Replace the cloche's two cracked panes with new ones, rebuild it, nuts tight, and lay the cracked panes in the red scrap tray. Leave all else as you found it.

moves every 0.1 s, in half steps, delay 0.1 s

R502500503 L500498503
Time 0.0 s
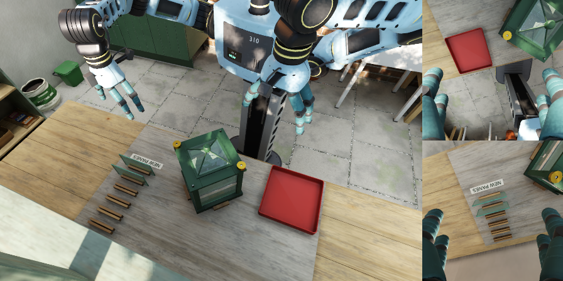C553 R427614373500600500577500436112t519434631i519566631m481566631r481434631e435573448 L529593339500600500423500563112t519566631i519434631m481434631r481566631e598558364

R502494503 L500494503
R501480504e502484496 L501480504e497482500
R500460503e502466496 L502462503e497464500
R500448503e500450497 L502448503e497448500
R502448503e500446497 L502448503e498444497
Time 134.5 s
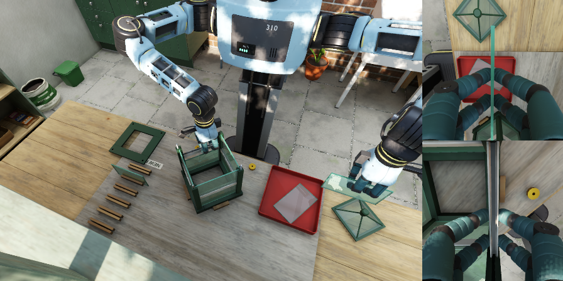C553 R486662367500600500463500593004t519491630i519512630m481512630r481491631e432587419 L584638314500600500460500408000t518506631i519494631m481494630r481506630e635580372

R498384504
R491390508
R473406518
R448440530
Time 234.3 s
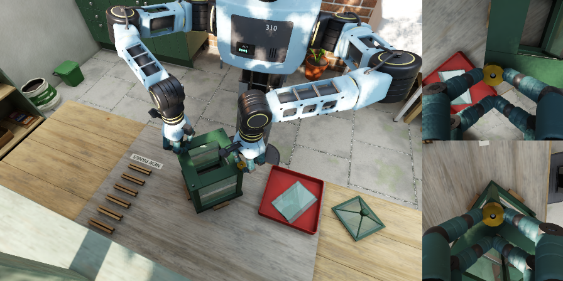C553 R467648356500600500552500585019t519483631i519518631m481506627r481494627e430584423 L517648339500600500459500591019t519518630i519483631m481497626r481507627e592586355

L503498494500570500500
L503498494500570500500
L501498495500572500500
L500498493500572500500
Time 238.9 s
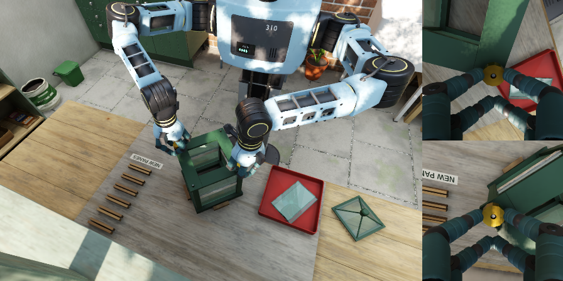C553 R462648354500600500599500487019t518483631i519519631m481506627r481494627e430582424 L515648334500600500580500561019t519518630i519483630m481497626r481507627e589589354

Ri498474488 Li502533481
R500498504500504500500t500511496i498481492m500496497r500504497 Li502533481
R498498504500520500500t500506499i497488496m500502501r500497501 Li502533480
R496498505498530501500t500505499i497489496m500503501 Li502533480
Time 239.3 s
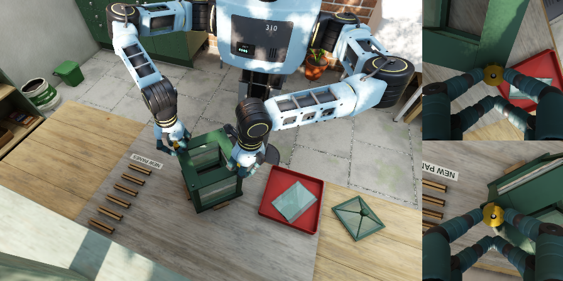C553 R462648354500600500599500490019t519483631i519519631m481506627r481494627e430582424 L515648334500600500579500561019t519518630i519484630m481497626r481507627e589589354

R498498504498528501500i497487496 Li502533481
Rt501507498i497487495m500501500 Li502533481
Rt501508497i497485494m500498499r500502499 Li502533480
R499500503500504500500t501509496i497483493m500496498r500504498 Li502533480
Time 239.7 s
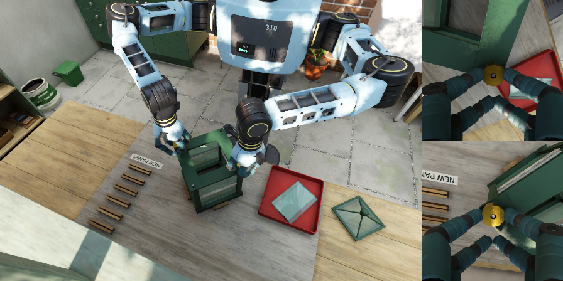C553 R461648354500600500597500477020t518483632i519519631m481508628r481492628e430582424 L515648334500600500579500561019t519518630i519483630m481497626r481507627e589589354

Rt501511496i497482493m500495498r500505498 Li502533480
Rt501513495i497479491m500493496r500508496 Li502533481
R502498503500500500500t501509497i498484494m500494497r500506497 L500498504500498500500t500486495i501523489m500512493r500487493
R502498503500494500500t500502500i500496499m500499500r500501500 L502498503500494500500t500497499i500506498m500503498r500497498
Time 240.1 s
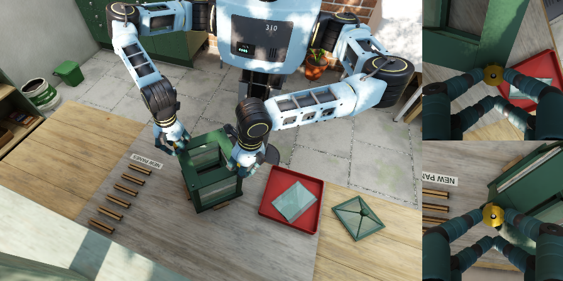C553 R461648354500600500597500477020t518483631i519519631m481506627r481494627e430582424 L515648334500600500579500561019t519518630i519483630m481496626r481507627e589589354

R505498504500476500500t500498500i500502500m500502501r500497501 L504498507500476500500t500502500i500498500m500498500r500502500
R511498503500434500500t500496500i500504500m500505501r500495501 L509498511500434500500t500504500i500496500m500497500r500503500
R518498503500394500500t500493500i500507500m500510501r500490501 L510498517500390500500t500506500i500494500m500491501r500509501
R524496505500362500500t500493500i500508500m500513502r500487502 L513498522500358500500t500507500i500493500m500485503r500512502
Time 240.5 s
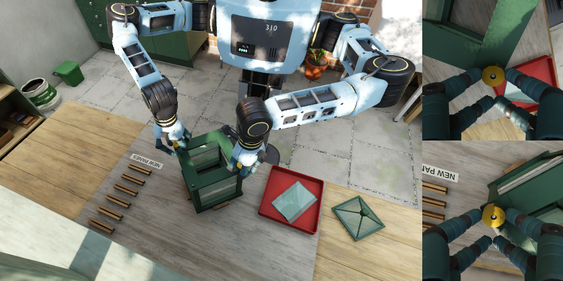C553 R462648355500600500600500502028t518479631i519523631m481510628r481489628e430583424 L516648335500600500561500579027t519522631i519479631m481493627r481511627e590588354

R526496508500348500500t500496500i500504500m500513502r500488502e503506494 L510498524500344500500t500503500i500495500m500485503r500512503
R524498514500342500500i500499500m500510502r500491502e501504497 L506498526500340500500i500498500m500488503r500509502
R522498517500340500500i500498500r500494502 L500498528500338500500m500492502r500506502
R516498523500338500500r500496501 L496498528500336500500e493480504
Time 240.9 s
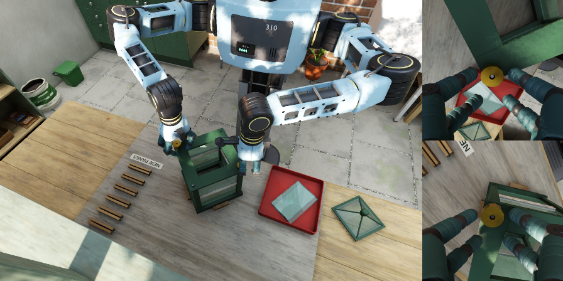C553 R466648356500600500568500573035t518475631i519526631m481523630r481477630e430584423 L517648338500600500484500599034t519525631i519475631m481478630r481522630e592587355

R511500523500352500500m500502501 L489498525500336500500m500497501r500503501
R507500519500394500500 L485498522500336500500
L481498518500336500500
R503498505500474500500 L479498512500334500500
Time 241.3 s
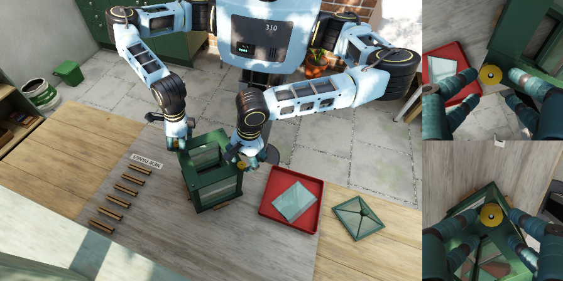C553 R467648359500600500511500599034t518475631i519525631m481525631r481475631e428585425 L515648342500600500415500552034t519525631i519475631m481475631r481525631e590584355

L476498507500334500500
L476500503500336500500
L477500497500336500500e467486508
L479500492500336500500
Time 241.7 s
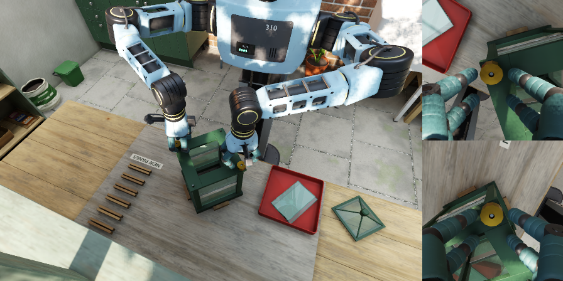C553 R467648359500600500506500600034t518475631i519525631m481525631r481475631e428585425 L511648342500600500405500469034t519525631i519475631m481475631r481525631e586582356

L482500490500350500500
L489500493500392500500
hold
hold
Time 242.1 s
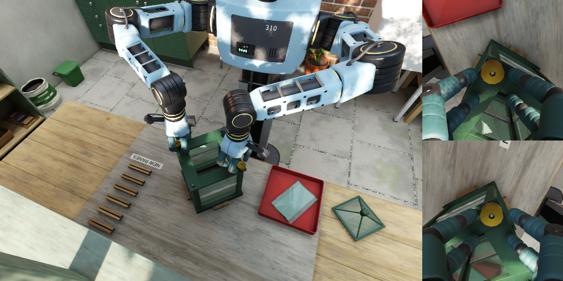C553 R467648359500600500506500600034t518475631i519525631m481525631r481475631e428585425 L508648340500600500443500418034t519525631i519475631m481475631r481525631e582581357

hold
hold
L501498502
R501500502t500505500i500495500m500495500r500505500 Lt500493500i500508500m500505500r500492500
Lt500490500i500510500r500490500
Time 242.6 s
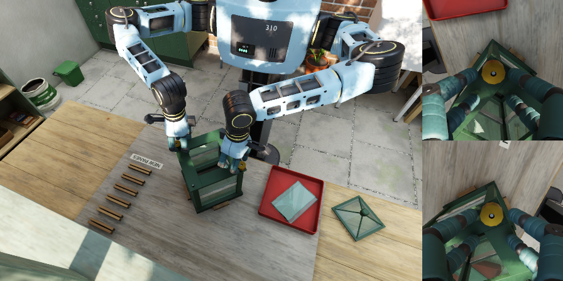C553 R467648359500600500507500600034t518475631i519525631m481525631r481475631e428585425 L508648340500600500446500416034t519525631i519475631m481475631r481525631e582581357

R501500502500502500500t500505500i500495500m500495500 Li500504500m500505500r500495500
Rt500505500i500495500m500495500r500505500 L503500501500502500500t500499500i500499500m500505500r500495500
Rt500505500i500495500m500495500r500505500 L504500502t500502500i500499500m500505500
R502498503500502500500t501500500i500495500m500495500 Lt500494498i500511497m500508497r500491497
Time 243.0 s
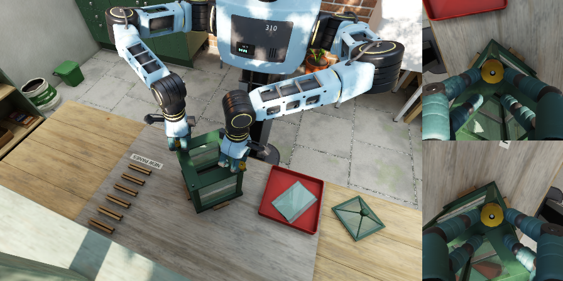C553 R467648359500600500507500600023t518480631i519520631m481519631r481481631e428585425 L508648340500600500446500416024t519519631i519479631m481481631r481517631e582581357

R502498503500504500500t500507497i500491497m500492497r500508497 L504498502500502500500t500485494i500523491m500519491r500480491
Rt500515493i500479490m500481491r500519491 L502498503498504501500t500477490i500533483m500528484r500471483
R502498499500510500500t500523489i500469483m500472484r500528484 L502498503498512501500t500477490i500532483m500524486
R501498497500528500500t500523489 L506498506498530501500i500533483m500519490r500482489
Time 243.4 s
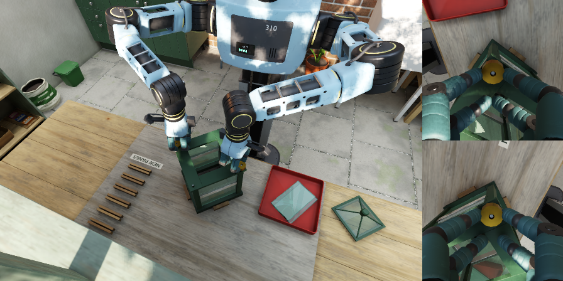C553 R467648359500600500509500600019t518482631i519517631m481507627r481493627e428585425 L508648340500600500444500417019t519517630i519482631m481494626r481504626e582581357

R500498496500546500500t500523490i500468483m500481489r500518490 L510498508500548500500m500518490
R499498494498558501500r500518490 L512498509500562500500
R499498494498560501500 L512498509500566500500
R505498504500484500500 L500498500500482500500
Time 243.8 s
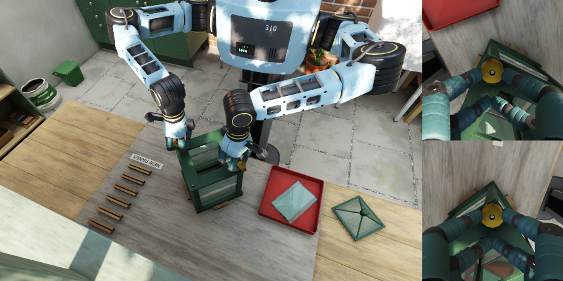C553 R467648358500600500530500595019t517482630i519517631m481505626r481495626e429585424 L509648341500600500427500432019t519517630i519482631m481494626r481504626e584582356

L498498497
hold
hold
hold
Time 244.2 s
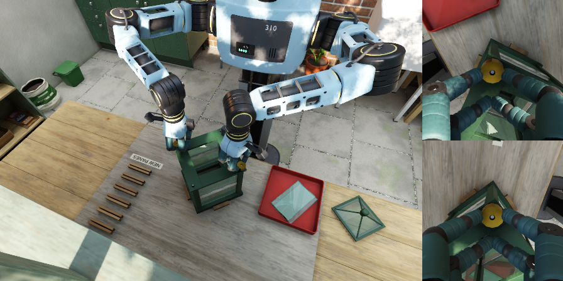C553 R467648358500600500520500598018t518482630i519517631m481505627r481495626e429586424 L508648341500600500434500425018t519517630i519482631m481494626r481504626e583582356

L506498503498520501500
L509498507498542501500
L511498507498560501500
L513498506498566501500
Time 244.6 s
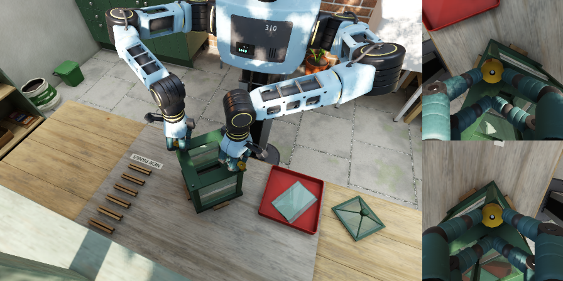C553 R467648358501600500519500598018t518482630i519517631m481505627r481495626e429586424 L509648341500600500427500432018t519517630i519482631m481494626r481504626e584582356

L515498505498570501500t500482492i500529485m500515491r500485491
L515498505500570500500t500480491i500531483m500517490r500483490
L515498503500572500500i500533482m500518489r500482489
L514498501500572500500
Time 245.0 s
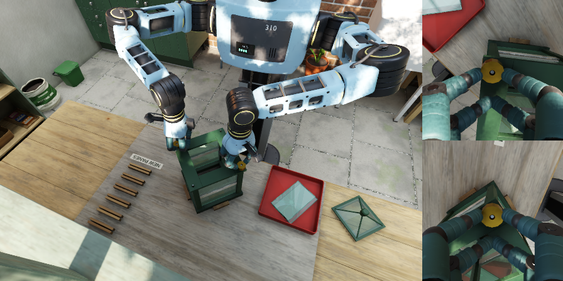C553 R467648358501600500519500598018t518482630i519517631m481505627r481495626e429586424 L510648342500600500408500461018t519516630i519482631m481494626r481504626e586583356

L516498500501572502500
L515498498500572500500e511502498
L514498496498572501500e509498499
L513498495498572501500e509500499
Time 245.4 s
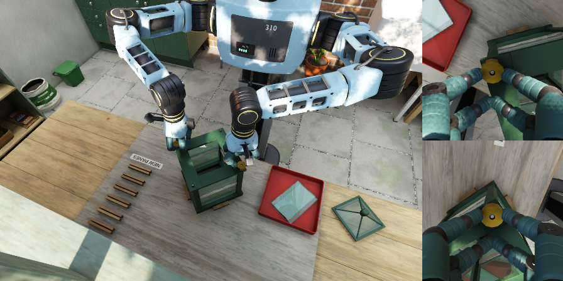C553 R467648358501600500519500598018t518482630i519517631m481505627r481495626e429586424 L512648343500600501400500498018t519517630i519482631m481494626r481504626e588583355

L513498495499572503500
L512498493500568500500
Ri499468482 L510498494500558500500
R501498502 L507498496500544500500
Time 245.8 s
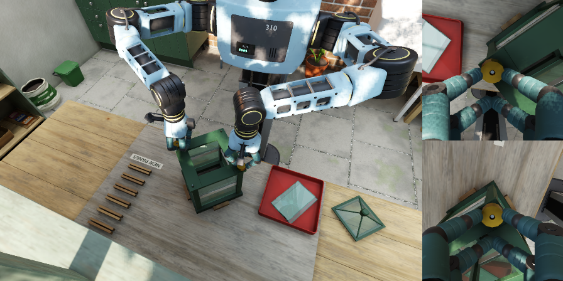C553 R467648358500600500519500598018t518483630i519517631m481505627r481495626e429586424 L514649342500600500406500533018t519517630i519482631m481494626r481504626e589584355

L505498497501534502500
L503498498499528503500
L503498498498526501500
L503498498498524501500
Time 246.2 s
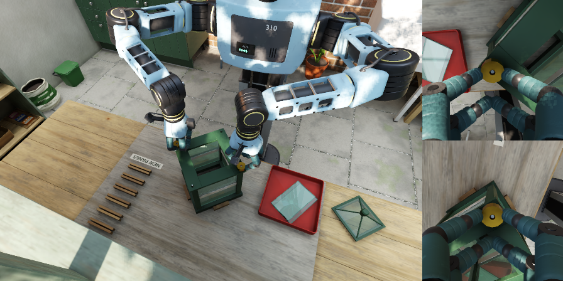C553 R467648358501600500519500598018t518483630i519517631m481505627r481495626e429586424 L515649342500600501413499550018t519516630i519482631m481494626r481504626e590585355

L503498498500524500500
L501500502500496500500
hold
hold
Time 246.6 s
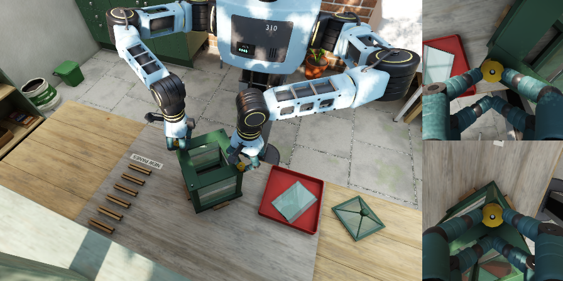C553 R467648358501600500519500598018t518483630i519517631m481505627r481495626e429586424 L515649341500600500417500556018t519516630i519482631m481494626r481504626e590585355

hold
hold
R499500498500520500500t501521491i499467481 L503498501500518500500t500484494i500526488m500512494r500488494
R500500496501536502500 L505498497500534500500t500491497i500517493m500503499r500497499
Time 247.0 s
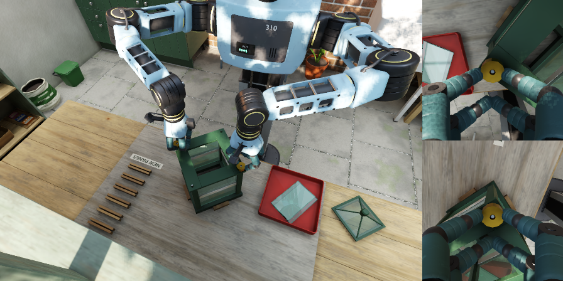C553 R467648358501600500519500598018t518483630i519517631m481505627r481495626e429586424 L515649342500600500415500553018t519516630i519482631m481494626r481504626e590585355

R500500496501536502500 L505498497500534500500t500490497r500496499
Lt500488496i500521491m500507497r500492497
R500498500498512501500 L501500502t500485494i500525489m500511494r500489494
Lt499483493i500528487m500514493r500486492
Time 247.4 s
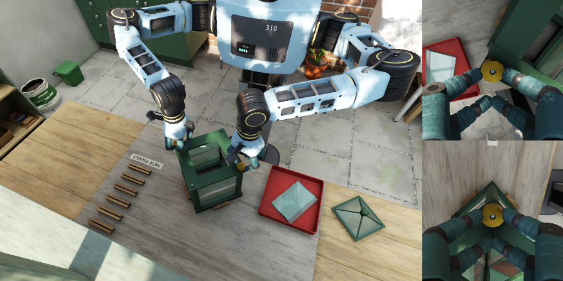C553 R467648358500600501534499594019t518483630i519518631m481505627r481495626e429586424 L516648341500600500424500565019t519517630i519482631m481493627r481505627e591585355

Lt499481492i500530484m500517491r500484490
Lt499479491i500533482m500519489r500482488
R500498500500502500500 L500500500500504500500
L502500499500522500500t500480491m500518489
